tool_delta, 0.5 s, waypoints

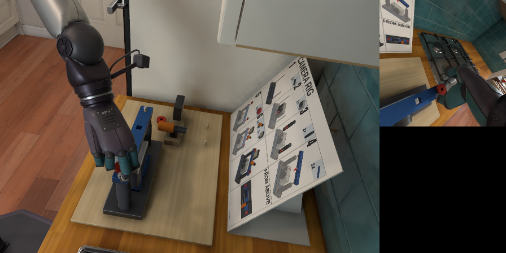R -86 477 388, -1 100 1, 54 1 -84, 20, tips 16 29 124, 24 65 125, 6 65 124, -10 43 56, -22 42 51. Camera 643, 7 68 73, 99 -10 0

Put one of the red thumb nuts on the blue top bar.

R500500500499500610486t501516495i498491497m500492497r500499500l500500500
